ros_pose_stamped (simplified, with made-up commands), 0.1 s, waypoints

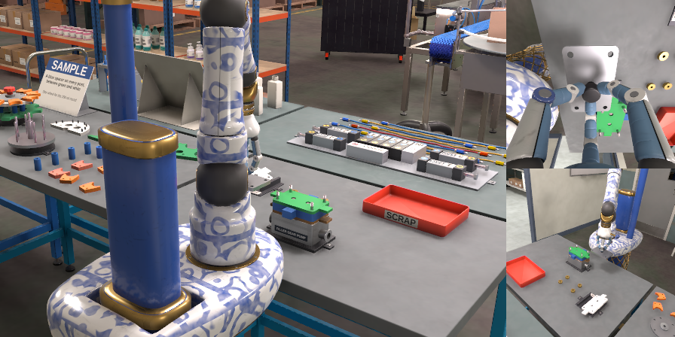R 343 176 177, 0 -1 -100, 87 -50 0, 21, tips 0 -17 145, 16 10 146, -16 9 146. Base. Camera -877 -813 784, 73 57 -36, 62 -79 1
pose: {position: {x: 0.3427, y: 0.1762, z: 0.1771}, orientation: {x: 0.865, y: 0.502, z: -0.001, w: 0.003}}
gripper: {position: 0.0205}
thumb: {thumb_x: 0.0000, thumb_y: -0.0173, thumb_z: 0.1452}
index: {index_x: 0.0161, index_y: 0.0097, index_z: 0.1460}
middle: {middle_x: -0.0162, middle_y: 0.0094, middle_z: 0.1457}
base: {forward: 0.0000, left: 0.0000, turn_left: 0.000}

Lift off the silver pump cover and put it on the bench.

pose: {position: {x: 0.3320, y: 0.2060, z: 0.1471}, orientation: {x: 0.865, y: 0.502, z: 0.001, w: 0.001}}
gripper: {position: 0.0065}
thumb: {thumb_x: 0.0000, thumb_y: 0.0047, thumb_z: 0.1321}
index: {index_x: -0.0142, index_y: -0.0083, index_z: 0.1240}
middle: {middle_x: 0.0135, middle_y: -0.0067, middle_z: 0.1238}
base: {forward: 0.0008, left: -0.0009, turn_left: 0.000}
